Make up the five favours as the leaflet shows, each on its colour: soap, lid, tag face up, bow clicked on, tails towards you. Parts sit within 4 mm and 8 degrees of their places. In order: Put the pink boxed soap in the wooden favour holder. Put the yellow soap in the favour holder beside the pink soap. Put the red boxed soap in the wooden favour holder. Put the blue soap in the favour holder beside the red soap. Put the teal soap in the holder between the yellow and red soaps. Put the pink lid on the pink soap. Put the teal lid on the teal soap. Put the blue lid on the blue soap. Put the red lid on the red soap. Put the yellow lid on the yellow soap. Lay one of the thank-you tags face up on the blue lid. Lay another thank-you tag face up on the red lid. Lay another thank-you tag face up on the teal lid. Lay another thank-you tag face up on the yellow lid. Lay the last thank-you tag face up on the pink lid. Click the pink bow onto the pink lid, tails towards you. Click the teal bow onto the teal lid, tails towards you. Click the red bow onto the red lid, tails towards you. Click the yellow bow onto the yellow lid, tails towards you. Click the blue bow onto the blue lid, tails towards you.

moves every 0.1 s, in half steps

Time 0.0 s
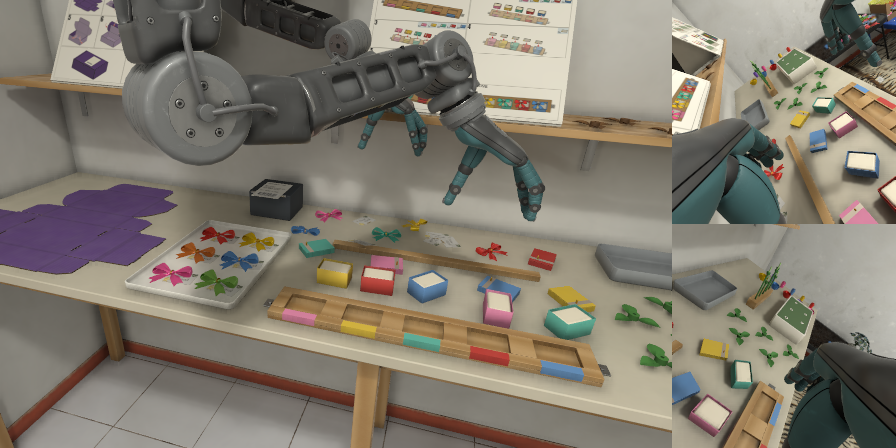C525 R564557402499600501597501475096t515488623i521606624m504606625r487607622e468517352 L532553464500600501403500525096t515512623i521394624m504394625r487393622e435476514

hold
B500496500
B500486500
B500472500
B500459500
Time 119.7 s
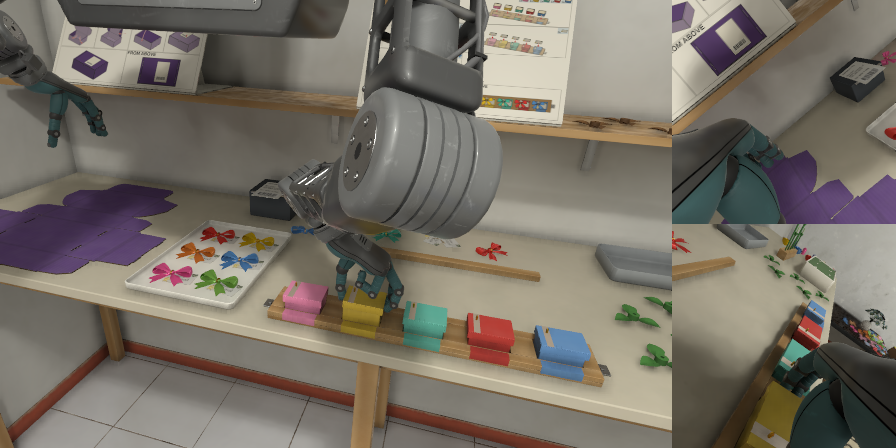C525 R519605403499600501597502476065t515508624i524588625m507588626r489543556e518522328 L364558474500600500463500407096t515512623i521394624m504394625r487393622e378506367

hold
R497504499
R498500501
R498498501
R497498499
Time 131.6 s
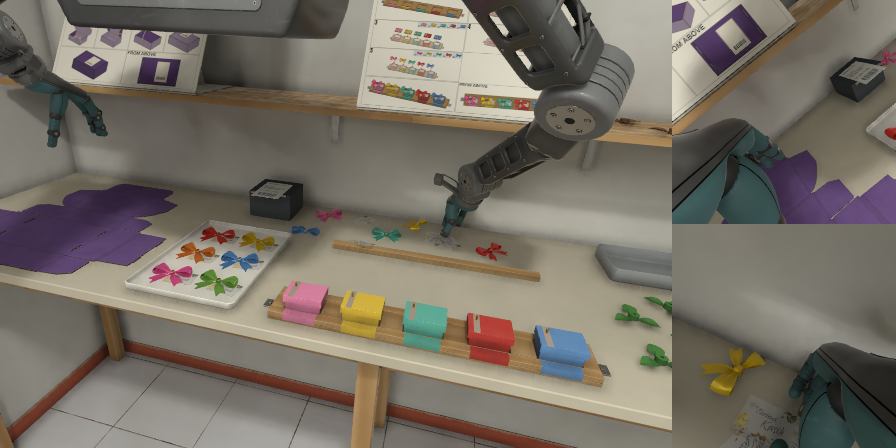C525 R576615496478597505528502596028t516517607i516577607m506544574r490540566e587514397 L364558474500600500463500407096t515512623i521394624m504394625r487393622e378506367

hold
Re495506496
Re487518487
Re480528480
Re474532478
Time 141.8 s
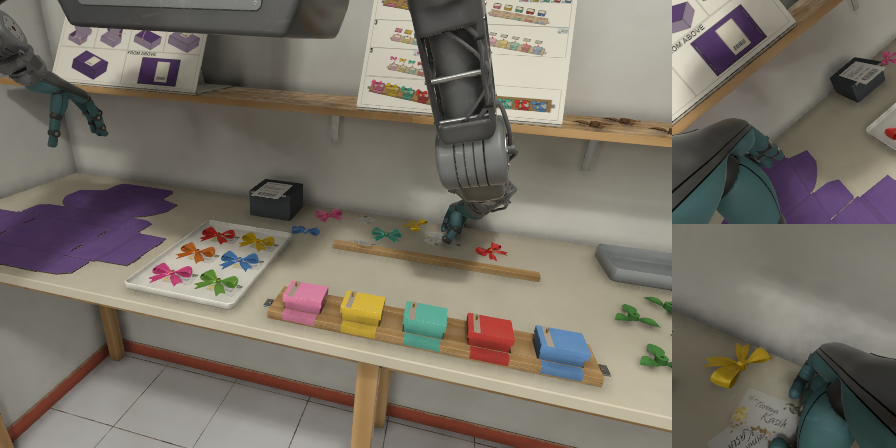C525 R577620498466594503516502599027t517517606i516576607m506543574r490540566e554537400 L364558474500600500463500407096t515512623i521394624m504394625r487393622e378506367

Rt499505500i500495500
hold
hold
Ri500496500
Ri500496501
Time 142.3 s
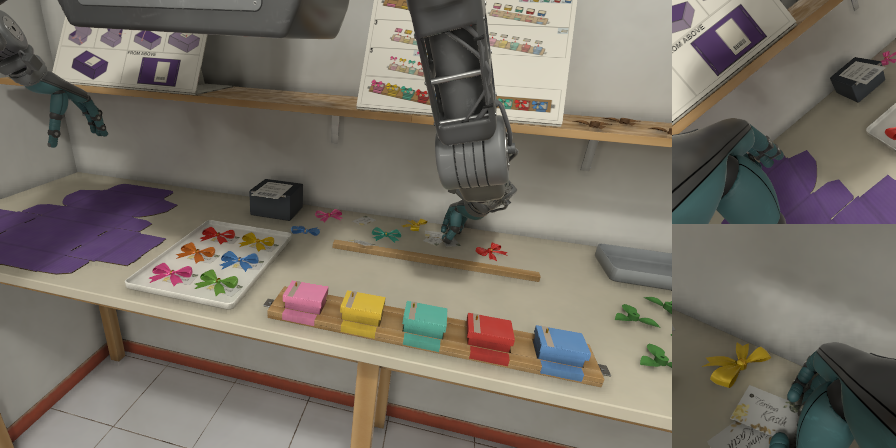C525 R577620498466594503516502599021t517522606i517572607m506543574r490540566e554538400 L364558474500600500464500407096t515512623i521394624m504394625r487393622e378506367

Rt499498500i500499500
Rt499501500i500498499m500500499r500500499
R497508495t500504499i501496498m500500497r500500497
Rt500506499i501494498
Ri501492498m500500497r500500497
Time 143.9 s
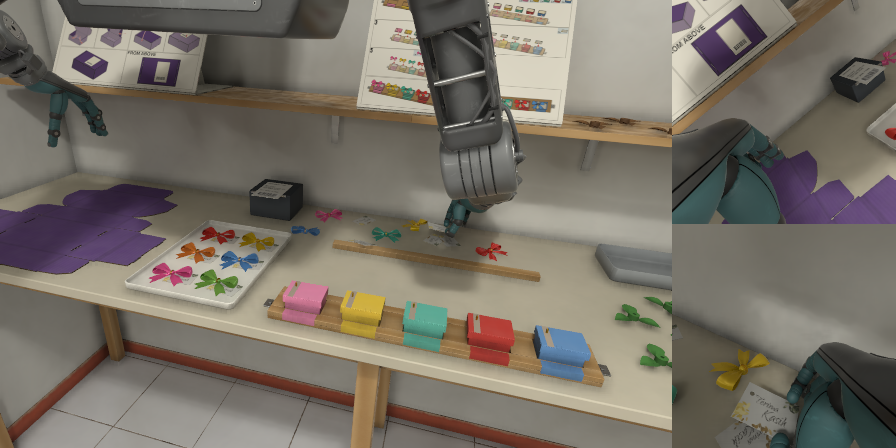C525 R578614494466594503516502599021t517522607i517570608m506545564r490542556e555539391 L364558474500600500463500407096t515512623i521394624m504394625r487393622e378506367

R519486410501502502500
R521488402
R521488399500502500500t500502499i501496499
R521488399500502500500t500503499i501495499m500500499r500501499
R522488396t500504499i501494498
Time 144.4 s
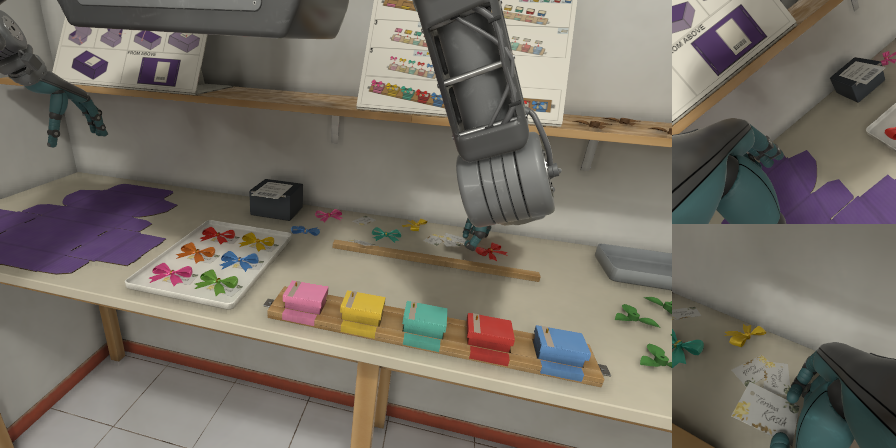C525 R583610470467594504518502598020t517522607i517571608m506544565r490542558e555537367 L364558474500600500463500407096t515512623i521394624m504394625r487393622e378506367

R522488396500502500500t500505498m500501498e489480419
R523488398t501506498i501494498r500500499e485478424
R520488397499502503500t501505499i501495499r500500499
R522488396499502503500t501502501i500497502m500498511r500497510
R519490417t500501502i500498503
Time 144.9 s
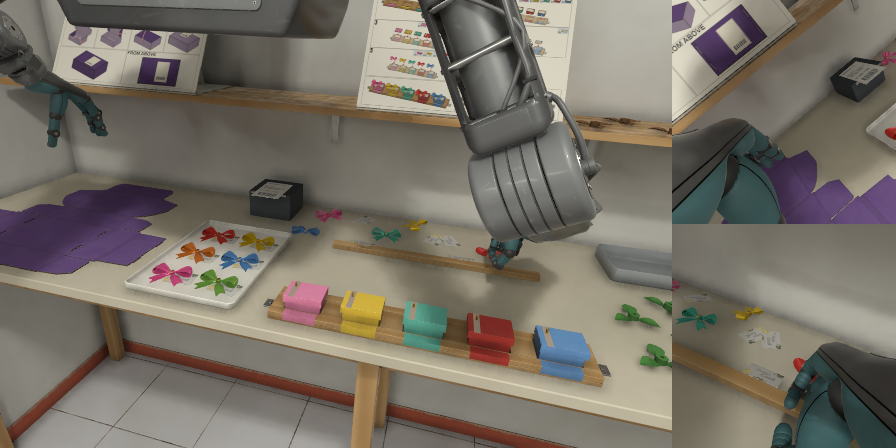C525 R589606439466594505520502598008t518530605i518561606m506545565r490542557e552531347 L364558474500600500464500407096t515512623i521394624m504394625r487393622e378506367

R509496459500502500500t500502501i500498502
Rt500504501i500496501
Rt500505500i500495500
Rt500504500i500495500
Rt500503500i501495500
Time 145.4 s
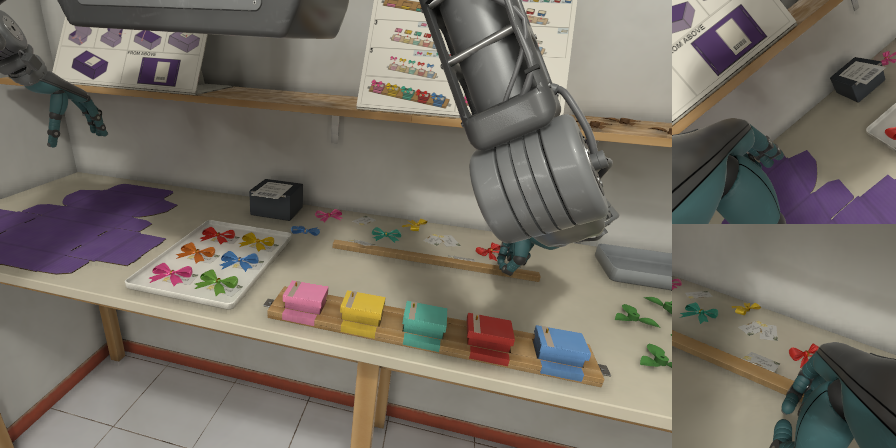C525 R590605434466594506521502598001t518534606i518556608m506543574r490540566e551529343 L364558474500600500464500407096t515512623i521394624m504394625r487393622e378506367

R500500500t500495500i499507500
Rt499483501i498522499
Rt497483501
Rt498488501i498514499
Rt499495500
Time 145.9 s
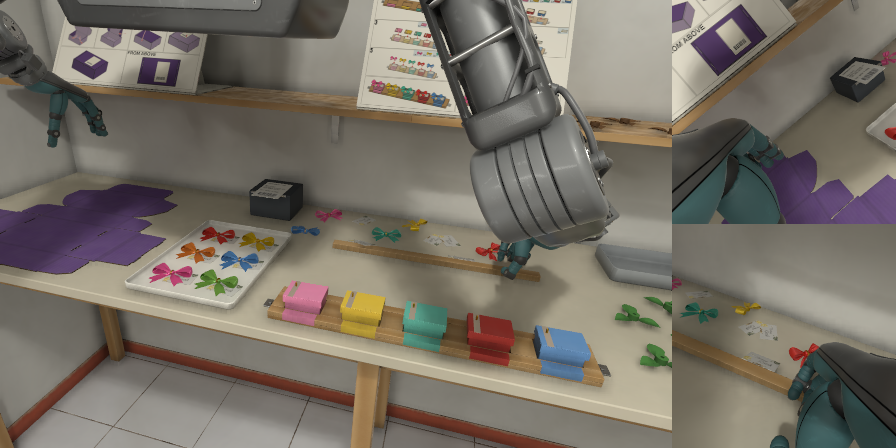C525 R590605434466594505521502598026t515519607i517576607m506543574r490540566e551529343 L364558474500600500463500407096t515512623i521394624m504394625r487393622e378506367

Rt500498499
hold
hold
hold
hold
R496498517502502496500
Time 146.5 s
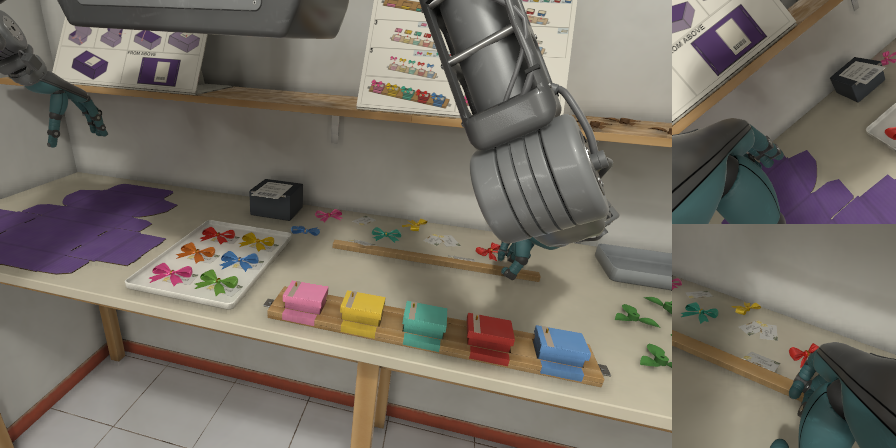C525 R590605434466594505521502598028t516517606i516577607m506543574r490540566e551529343 L364558474500600500463500407096t515512623i521394624m504394625r487393622e378506367

R494496535503502493500
R488496555505502490500
R486498568506504487500
R482504580508504486500
R483510584509504485500
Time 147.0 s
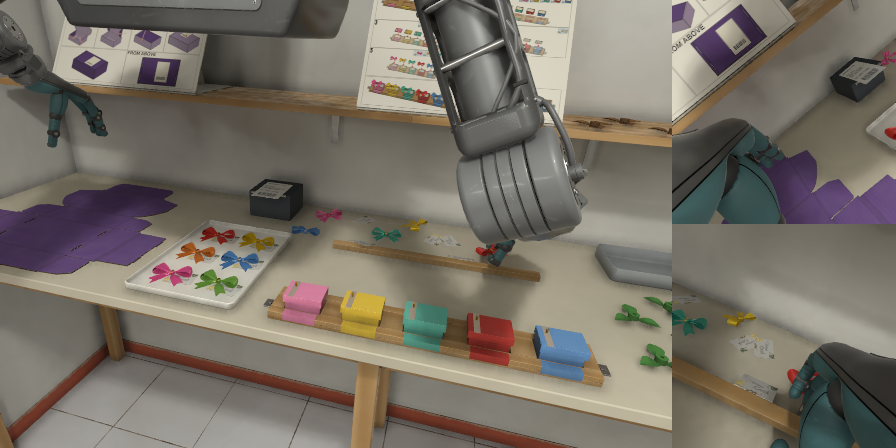C525 R588605449475596511524495597028t516517606i516577607m506543574r490540566e549533350 L364558474500600500464500407096t515512623i521394624m504394625r487393622e378506367

R484514576508504486500
R486516561506504487500
R491514541504504491500
R493510526503502493500
R499504513
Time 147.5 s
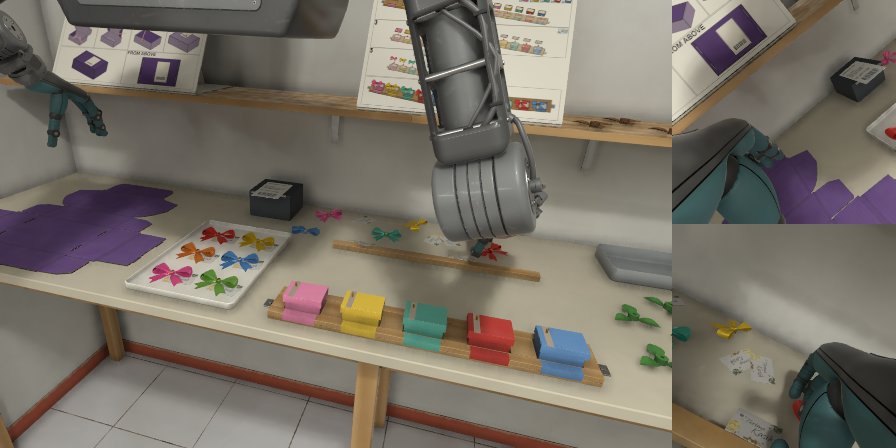C525 R585609464486598516526488596028t516517606i516577607m506543574r490540566e545538359 L364558474500600500464500407096t515512623i521394624m504394625r487393622e378506367

hold
R500500500
hold
R498500501
R491502501
R484504501
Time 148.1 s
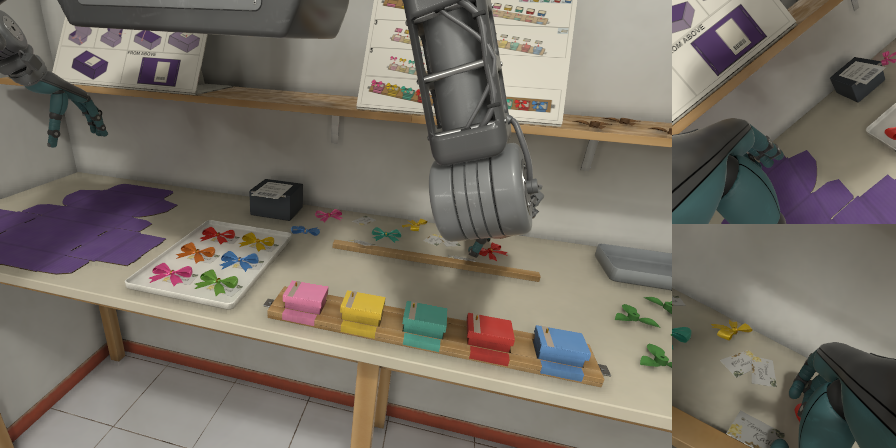C525 R584609465486598516526488596028t516517606i516577607m506543574r490540566e545539359 L364558474500600500464500407096t515512623i521394624m504394625r487393622e378506367

R479512501
R481520503
R488524503
R497524502
R500520500
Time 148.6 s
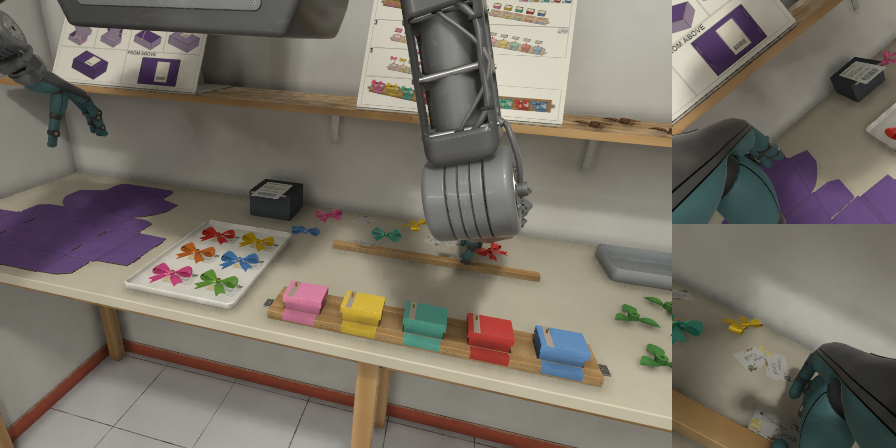C525 R581614465486598516525488596028t516517606i516577607m506543574r490540566e543539361 L364558474500600500463500407096t515512623i521394624m504394625r487393622e378506367

R503514501
R503506508
R504504514
R502504515
R501502513
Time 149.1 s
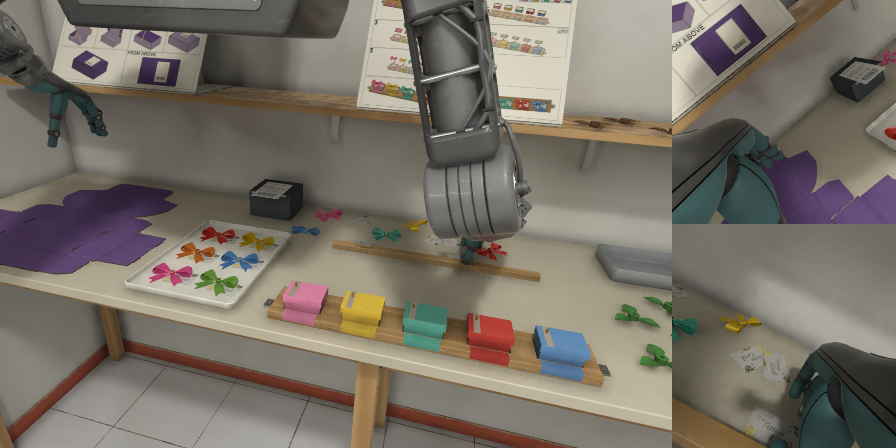C525 R582615467486598516526488596028t516517606i516577607m506543574r490540566e544540363 L364558474500600500463500407096t515512623i521394624m504394625r487393622e378506367

R500494507
R498486501
R500488496
hold
hold
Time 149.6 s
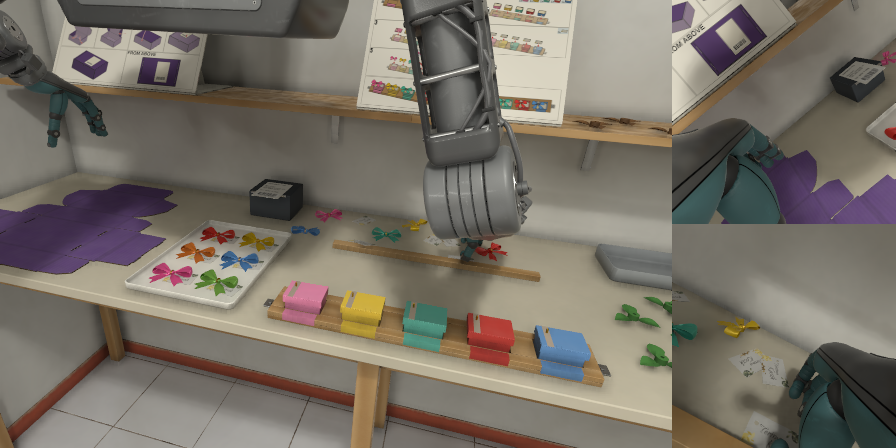C525 R581613468486598516526488596028t516517606i516577607m506543574r490540566e544540363 L364558474500600500464500407096t515512623i521394624m504394625r487393622e378506367

hold
R500482500500504500500e486504500
R500468500499512503500t500496504i499506506
R498476497498522504500t499491512i499507512
R498492494498532504500e452508499
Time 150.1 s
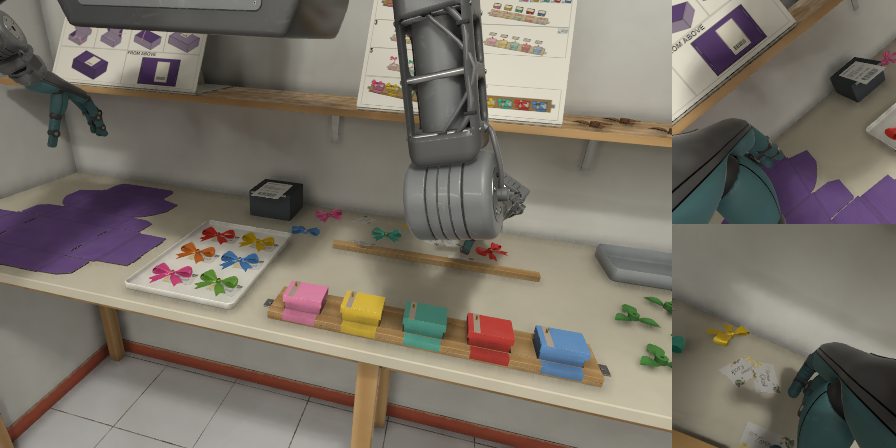C525 R582609468486598517534489593034t516514611i515582614m506543574r490540566e538541362 L364558474500600500464500407096t515512623i521394624m504394625r487393622e378506367

R497500495499538506500i500505507e456506497
R497500495500538504500e461504499
R498500494500538504500t500499501i500502501e461504501
R498502494500538504500e458504505
R497502495499538506500e457504511
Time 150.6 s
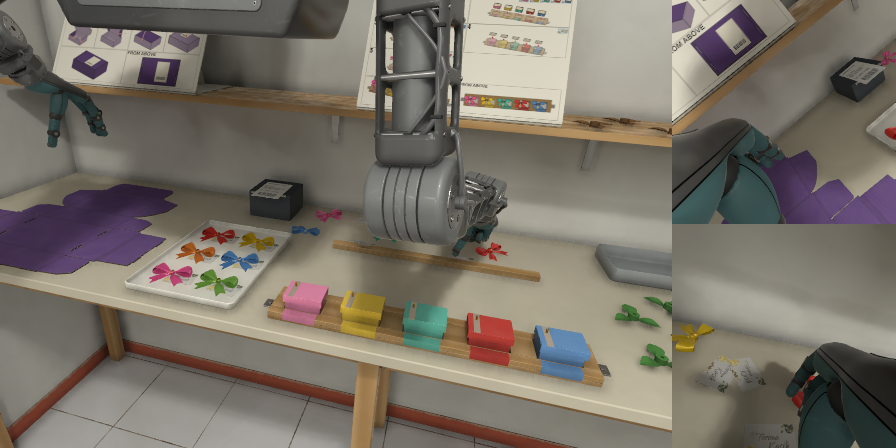C525 R581609466488597521567492574042t515508619i515587620m506543574r490540566e527542362 L364558474500600500464500407096t515512623i521394624m504394625r487393622e378506367

R498500497502538506500t500499500e456502513
R500500496502540506500e457502515
R498502494500540504500e459502517
R497502495500538504500e461502517
R497500495502538503500e464500518
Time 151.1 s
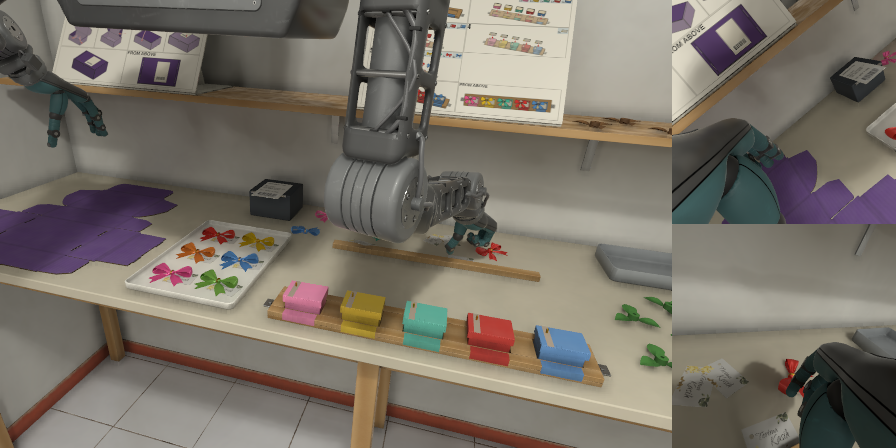C525 R581609464492596526589496545043t515507619i515587620m506543574r490540566e516543366 L364558474500600500464500407096t515512623i521394624m504394625r487393622e378506367

R498500494503538505500e469500518
R497502495503538505500e475500516
R498502497502538503500e481500515
R498502497502538503500e485500514
R498502494505538504500e491500513
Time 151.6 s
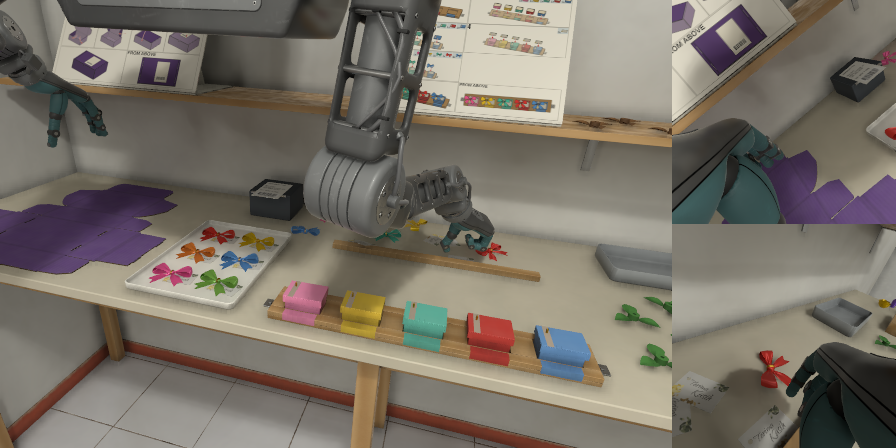C525 R580610463498595530599498511043t515507619i515587620m506543574r490540566e510543370 L364558474500600500464500407096t515512623i521394624m504394625r487393622e378506367

R498502494505538504500e496500509
R497500495504540502500e504502510
R497502495504538502500e510504508
R498508497504532502500e514504508
R500512496504526502500e514502508
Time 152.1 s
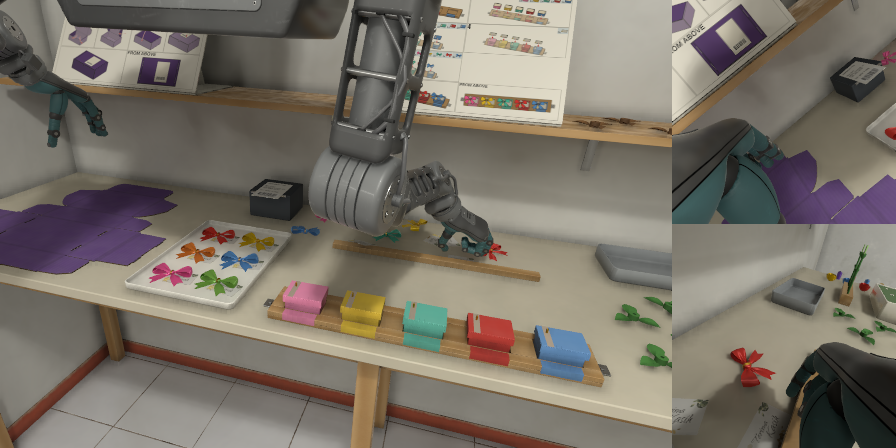C525 R580611462506594533598501481043t515507619i515587620m506543574r490540566e511543372 L364558474500600500464500407096t515512623i521394624m504394625r487393622e378506367

R501508497501516502500e510502505
hold
hold
hold
R503504508
R504508514e521502508
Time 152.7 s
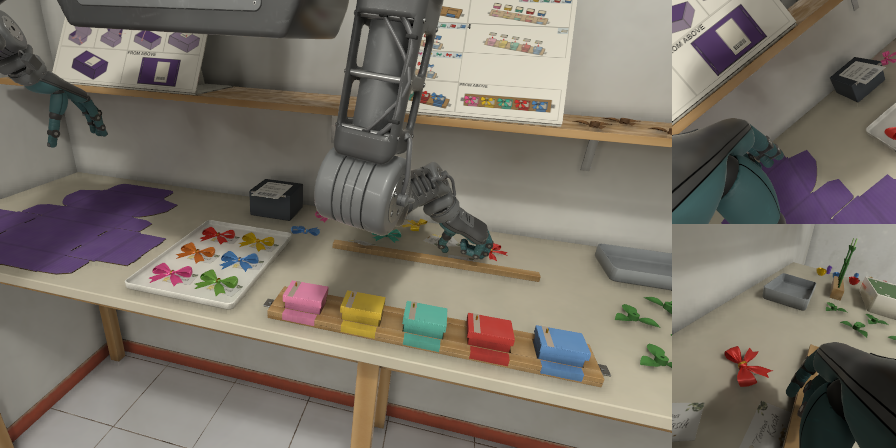C525 R580612463507594533597502474043t515507619i515587620m506543574r490540566e513544374 L364558474500600500463500407096t515512623i521394624m504394625r487393622e378506367

R504514514e529504505
R504520507e527504502
R499520503e521502499
R501514502t500502497i500498497e519500497
R500514500t500504500i500497500r500500499e519500497
